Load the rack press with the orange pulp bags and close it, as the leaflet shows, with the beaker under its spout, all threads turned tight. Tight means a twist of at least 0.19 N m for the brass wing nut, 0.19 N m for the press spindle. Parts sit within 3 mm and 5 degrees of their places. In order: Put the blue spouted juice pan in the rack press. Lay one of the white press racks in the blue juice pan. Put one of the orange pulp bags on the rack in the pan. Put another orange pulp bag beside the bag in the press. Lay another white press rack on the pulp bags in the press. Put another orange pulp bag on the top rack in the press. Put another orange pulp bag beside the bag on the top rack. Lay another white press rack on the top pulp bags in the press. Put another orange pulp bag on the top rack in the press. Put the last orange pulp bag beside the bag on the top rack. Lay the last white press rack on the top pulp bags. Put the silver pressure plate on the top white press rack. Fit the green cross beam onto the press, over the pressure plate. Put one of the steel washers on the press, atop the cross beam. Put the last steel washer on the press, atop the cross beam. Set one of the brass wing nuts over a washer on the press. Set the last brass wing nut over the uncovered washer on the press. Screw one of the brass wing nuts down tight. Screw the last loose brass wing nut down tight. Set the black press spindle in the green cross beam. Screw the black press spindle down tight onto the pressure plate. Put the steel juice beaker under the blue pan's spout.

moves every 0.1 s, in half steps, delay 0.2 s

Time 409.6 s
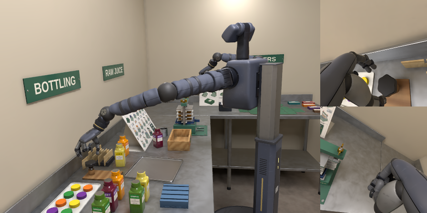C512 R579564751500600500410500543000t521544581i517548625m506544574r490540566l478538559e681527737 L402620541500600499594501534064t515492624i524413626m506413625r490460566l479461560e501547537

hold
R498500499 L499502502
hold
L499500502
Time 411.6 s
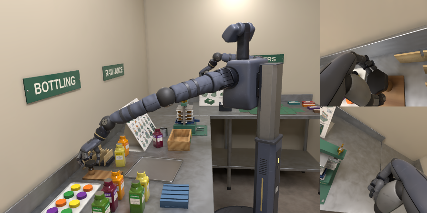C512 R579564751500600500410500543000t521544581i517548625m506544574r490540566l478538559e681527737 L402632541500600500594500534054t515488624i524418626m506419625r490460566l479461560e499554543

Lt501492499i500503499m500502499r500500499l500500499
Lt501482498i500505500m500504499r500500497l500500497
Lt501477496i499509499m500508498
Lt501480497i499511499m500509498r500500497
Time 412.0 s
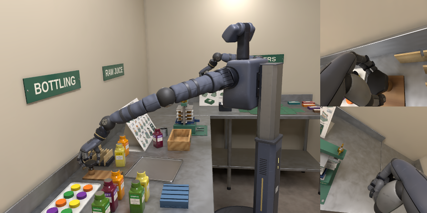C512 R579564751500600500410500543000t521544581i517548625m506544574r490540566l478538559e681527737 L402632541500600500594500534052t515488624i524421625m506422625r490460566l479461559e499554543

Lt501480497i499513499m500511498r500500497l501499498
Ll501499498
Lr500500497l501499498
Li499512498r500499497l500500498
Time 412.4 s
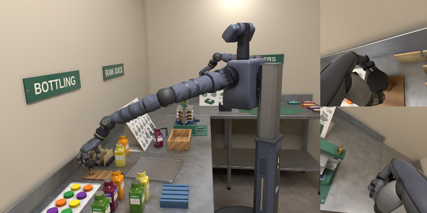C512 R579564751500600500410500543000t521544581i517548625m506544574r490540566l478538559e681527737 L402632541500600500594500534048t516485624i524421625m506422625r490460562l479460556e499554543

hold
Lr500499497l500500498
hold
hold
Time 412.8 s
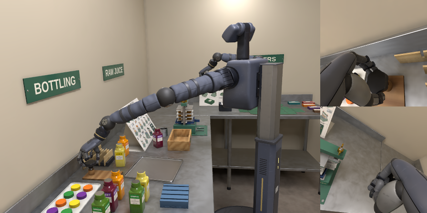C512 R579564751500600500410500543000t521544581i517548625m506544574r490540566l478538559e681527737 L401632541500600500594500534048t515486624i524422626m506423625r490459558l478460553e499554543

L502498501t501478496r500499499l500499498
L502498499
hold
Lr499499499
hold
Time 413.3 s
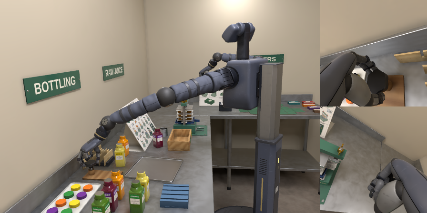C512 R579564751500600500410500543000t521544581i517548625m506544574r490540566l478538559e681527737 L402632541500600500594500534048t515486624i524422626m506423625r490458557l478459551e499554543

L500498500
R510500522500506500500 L500490500
R526500560500514500500 L500476500e503480490
R540500588500520500500 L502452501e506468479
R546500596500524500500 L505426506e512462468
R544498595500524500500 L509406513498504499500e520456460
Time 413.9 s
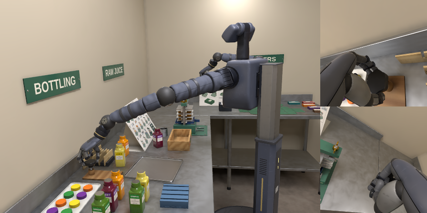C512 R581564757500600500412500547000t521544581i517548625m506544574r490540566l478538559e682528737 L401630541500600500594500534048t515486624i524422626m506423625r489458556l478458551e499552542

R542498594500524500500 L517400526496510499500
R532500573502518501500 L527406542496512499500
R517500534 L539416556494514498500
R504500507 L549426565495516496500t503479496i498511498r500499500
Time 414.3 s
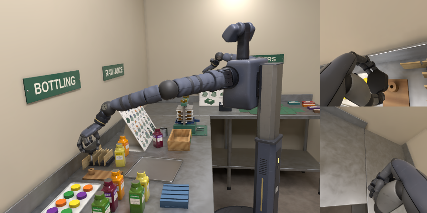C512 R592564780500600499423501564000t521544581i517548625m506544574r490540566l478538559e684530736 L404609545500600498595500530048t515486624i524422626m506423625r489458556l478458551e504542531

L554436571495516496500
L559446574494514498500
L563454580494514498500
L567460583495516496500
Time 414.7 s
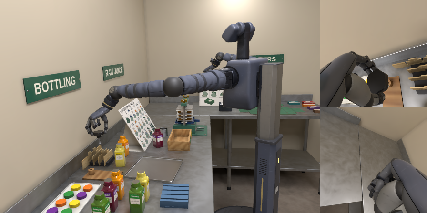C512 R593564782500600500424500565000t521544581i517548625m506544574r490540566l478538559e684530736 L413596557501600494598500521048t516486624i524422625m506423625r490457556l478458551e508540526

L569466584495516496500t500479496
L569472584494514498500
L568474586494514498500
L570478586495516496500
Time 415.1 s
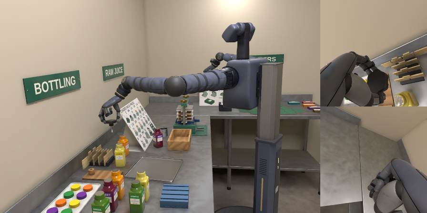C512 R593564782500600500424500565000t521544581i517548625m506544574r490540566l478538559e684530736 L429586576500599489600501509048t517486624i524422625m506423625r490457556l478458551e509539525

Re498500499 L569480588494516498500e482488524
L567484589494516498500
L567484589494514498500
L567488589494514498500
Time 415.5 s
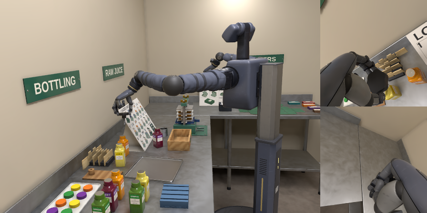C512 R593564782500600500424500565000t521544581i517548625m506544574r490540566l478538559e684530736 L444581594499599485600501498048t516485624i524422625m506423625r490457556l478458551e506537530

L564488591496516499500
L562488592496516499500
L562488592494514500500e467478576
L559488593494514500500
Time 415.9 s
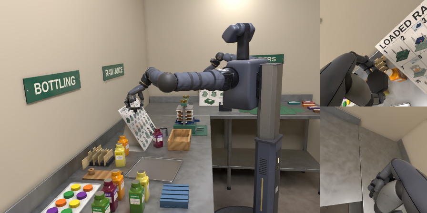C512 R593564782500600500424500565000t521544581i517548625m506544574r490540566l478538559e684530736 L458578613497598481599500486048t516485624i524422625m506423625r490457556l478458551e499535541

L559486595494516500500
L557488595494516500500t499479496
L555490594495516503500
L554488596496514501500e487482598
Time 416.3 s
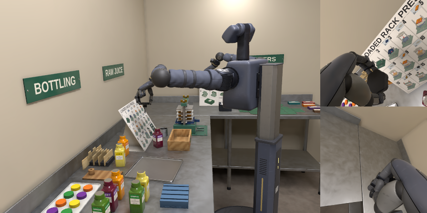C512 R593564782500600500424500565000t521544581i517548625m506544574r490540566l478538559e684530736 L471576634494597477597500475048t516485624i524422625m506423625r490457556l478458551e493531560

L556488597496514501500e494480603
L556488597496514501500e501482601
L557490595495514503500e508486603
L557488595495516503500e515486601
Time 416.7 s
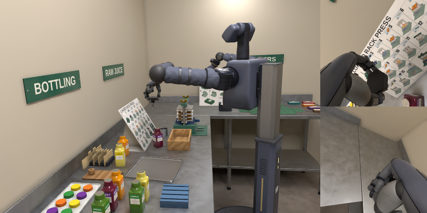C512 R593564782500600500424500565000t521544581i517548625m506544574r490540566l478538559e684530736 L483573654491596474594500465048t515485624i524422625m506423625r490457556l478458551e491527582

R500498500 L557490593495516503500e522486599
L560490591495514503500e531476597
L562492590497514503500e540466594
L567492589497514503500e545474591
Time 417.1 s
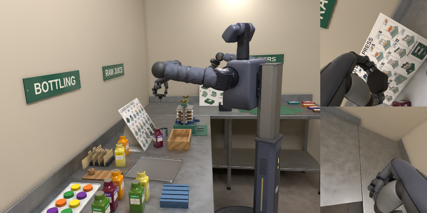C512 R593564782500600500424500565000t521544581i517548625m506544574r490540566l478538559e684530736 L495571674486595471589499455048t515485624i523422625m506423625r490457556l478458551e496523604

L570494586497516503500t502479496e548488588
L575498582495516503500e552496585
L577502576495514503500e557500582
L582506573497514503500e562506579
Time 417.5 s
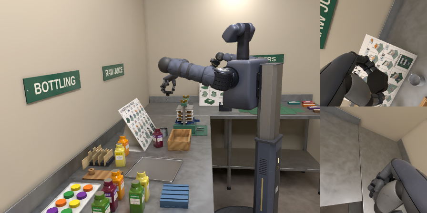C512 R593564782500600500424500565000t521544581i517548625m506544574r490540566l478538559e684530736 L507570691481593470585500447048t515485624i524422625m506423625r490457556l478458551e504520619

L586508568497512503500e563516574
L590510563498510501500
L593514558499508502500
L573512541
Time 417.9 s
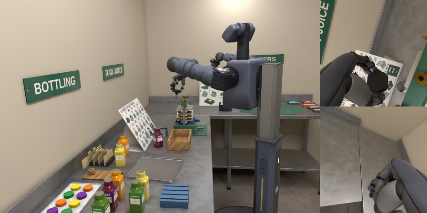C512 R593564782500600500424500565000t521544581i517548625m506544574r490540566l478538559e684530736 L527571709475591468578499438048t515485624i524422625m506423625r490457556l478458551e521522640

L537506517
hold
hold
hold
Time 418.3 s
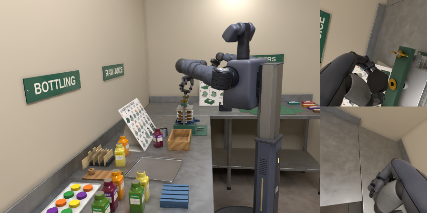C512 R593564782500600500424500565000t521544581i517548625m506544574r490540566l478538559e684530736 L540573716474591468577500436048t515485624i524422625m506423625r490457556l478458551e529524646

hold
L502498501500502500500
R504500499
L498498499500500500500
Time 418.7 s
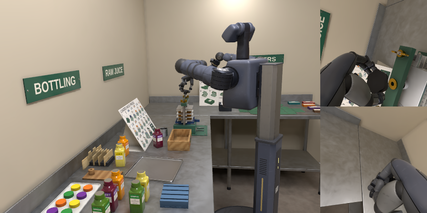C512 R593564782500600500424500565000t521544581i517548625m506544574r490540566l478538559e684530736 L539573716474591469576500436048t515485624i524422625m506423625r490457556l478458551e529524646

hold
hold
hold
L506508502
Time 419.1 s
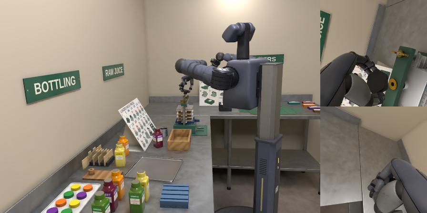C512 R593564782500600500424500565000t521544581i517548625m506544574r490540566l478538559e685530735 L539573716474591469576500435048t515485624i524422625m506423625r490457556l478458551e529524646

L507514504
L505512504
L501506502
L501502502
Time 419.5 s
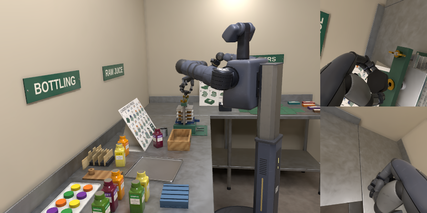C512 R593564782500600500424500565000t521544581i517548625m506544574r490540566l478538559e685530735 L540575716474591469576500435048t515485624i524422625m506423625r490457556l478458551e529525646

L503500503
L505500506
L505500506
L504500501502500499500
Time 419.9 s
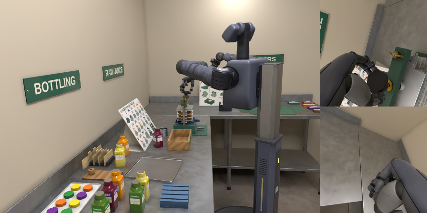C512 R593564782500600500424500565000t521544581i517548625m506544574r490540566l478538559e685530735 L541576717474591469576500435048t515485624i524422625m506423625r490457556l478458551e530526647

L501500496505500497500
L494498492509500492500
L490496491514500488500
L489496488517500484500
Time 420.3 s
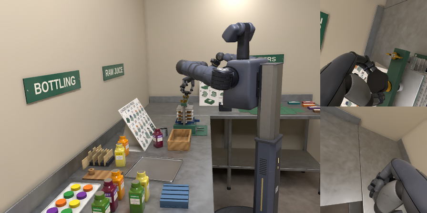C512 R593564782500600500424500565000t521544581i517548625m506544574r490540566l478538559e685530735 L541576718475592471576500435048t515485624i523422625m506423625r490457556l478458551e530526647

L490496484517500484500e456500466
L488498484517500484500
L490498486517500484500
R500498500 L489500488517500484500
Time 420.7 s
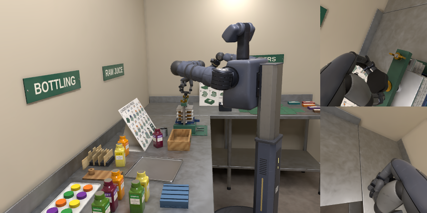C512 R593564782500600500424500565000t521544581i517548625m506544574r490540566l478538559e685530735 L539576715487598484576500435048t515486624i523422625m506423625r490457556l478458551e519527639

L491500489515500486500
L491500489514500488500
L491502489514500490500
hold
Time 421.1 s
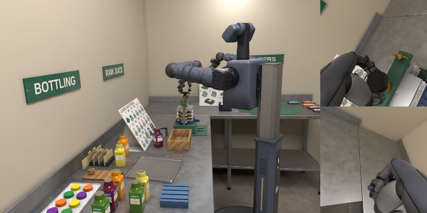C512 R593564782500600500424500565000t521544581i517548625m506544574r490540566l478538559e685530735 L537576713497600496576500435048t515486624i523422625m506423625r490457556l478458551e511530632

hold
hold
hold
L501510498
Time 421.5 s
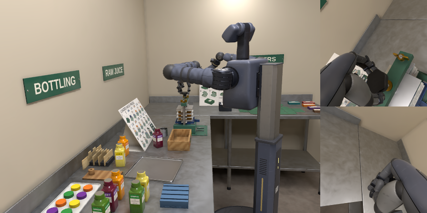C512 R593564782500600500424500565000t521544581i517548625m506544574r490540566l478538559e685530735 L537576712500600500576500435048t515486624i523422625m506423625r490457556l478458551e509531630

L499520498
L499524498
L498520499501506498500
L500510500501544498500e474506467
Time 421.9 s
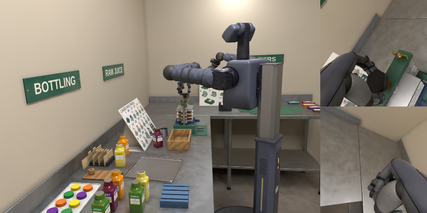C512 R593564782500600500424500565000t521544581i517548625m506544574r490540566l478538559e685530735 L537580712500600499576500435048t515486624i523422625m506423625r490457556l478458551e509533630

L498504499500582500500t500479497m500508498e459510443
L498504499500600500500
Re500502500 L498504499501602498500e468518448
Re500504500 L498504499501598498500e478510462
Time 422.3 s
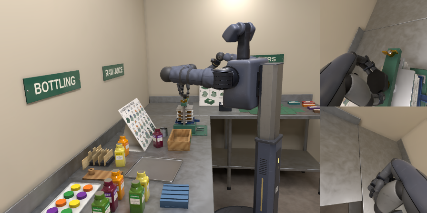C512 R593564782500600500424500565000t521544581i517548625m506544574r490540566l478538559e685530735 L537581713500600500536500407048t516486624i523422625m506423625r490457556l478458551e502535621

L498502499500592500500
L498502499500590500500
L498502499498590499500
L498504499499582498500t499485498i500509499m500507499
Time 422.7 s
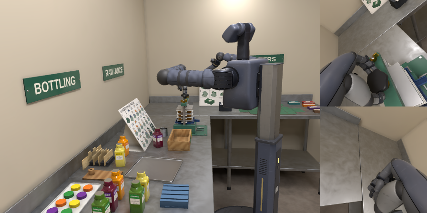C512 R594564782500600500424500565000t521544581i517548625m506544574r490540566l478538559e685530735 L537581713499600500477500403048t516485624i523421625m506423625r490457556l478458551e500537616

L500502500501550498500t500496500i500503500m500502500
Lt500501500i500499500m500499500
Lt500502500i499498500m500498500
Lt500503500i499497500m500497500
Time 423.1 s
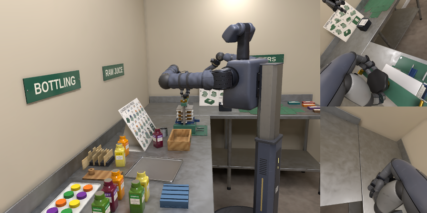C512 R593564782500600500424500565000t521544581i517548625m506544574r490540566l478538559e685530735 L537581713500600500436500423050t516486625i524421625m506422625r490457556l478458551e502544620

Lt500505500i500496500m500495500
Lt499505500i500494500m500494500r500500503l500501501
L500500500t499503500i500497500r500501504l501502505
Li500499500r500502507l500501504
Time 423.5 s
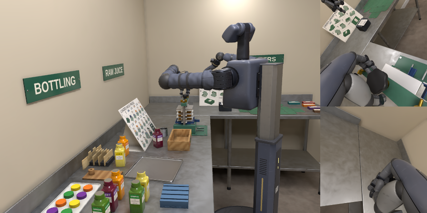C512 R593564782500600500424500565000t521544581i517548625m506544574r490540566l478538559e685530736 L536581713500600500436500424060t516491625i523416625m506417625r490457556l478459551e502544620

Lr500501504l501501506
L500498500502502499500r500500503
L504490501514500490500r500500502l501501504
L506484506520500483500r500500502l500500502
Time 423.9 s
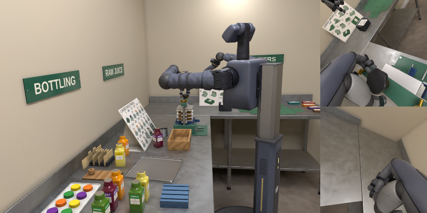C512 R593564782500600500424500565000t521544581i517548625m506544574r490540566l478538559e685530736 L537581713500600500435500424063t515492625i523415625m506414625r490459562l478460556e502544620

L495488522514500488500
L490496541r500501501
L499502550t499497500r500501501
L516502551500500500500e527492542
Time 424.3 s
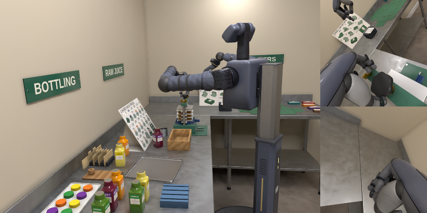C512 R593563782500600500424500565000t521544581i517548625m506544574r490540566l478538559e685530736 L536579716509599510436513424065t516495625i523415625m506414625r490459564l478461559e501548618

L531502541t500493500r500501501e524490537
L544500526t503492500r500500501e519492527
L553500506t506492500
L554500487t509494500
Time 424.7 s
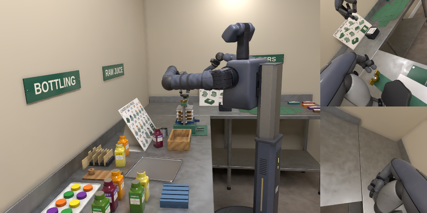C512 R593564782500600500424500565000t521544581i517548625m506544574r490540566l478538559e685530736 L541579727509599510436513425064t508493624i523415625m506414625r490460566l478461559e508546628

L544502465t511499501
L525502451t510504501
L502504446t507507501
L482504450t504509501
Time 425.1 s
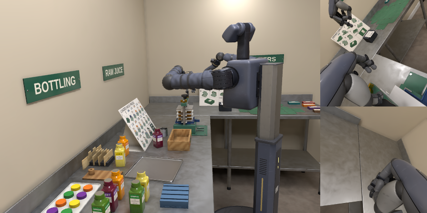C512 R594564782500600500424500565000t521544581i517548625m506544574r490540566l478538559e685530735 L550579722509599510435514425053t517483624i523415625m506414625r490460566l478461559e506546625

L464504460t500511500
L454504473t496511500
L450504493t494510500e491502483
L451502510t493507500e499496498
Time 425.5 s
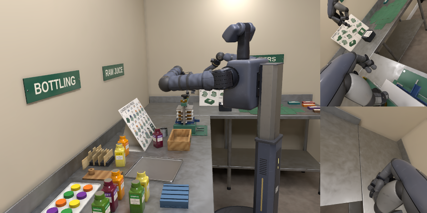C512 R593564782500600500424500565000t521544581i517548625m506544574r490540566l478538559e685530735 L545579713509599511436514424061t523491624i523415625m506414625r490460566l478461559e501548617

L460502528t492503500
L475502540t492499500
L496502547t496495500
L513500546t498494500
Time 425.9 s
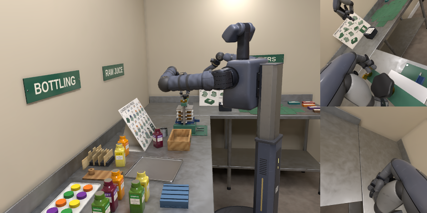C512 R593564782500600500424500565000t521544581i517548625m506544574r490540566l478538559e685530736 L536580718509599510436514424069t515499624i523415625m506414625r490460566l478461559e502548620

L529498536t500492500
L542498525t502491500
L552500508t505491500
L554498487t508493501e497494497
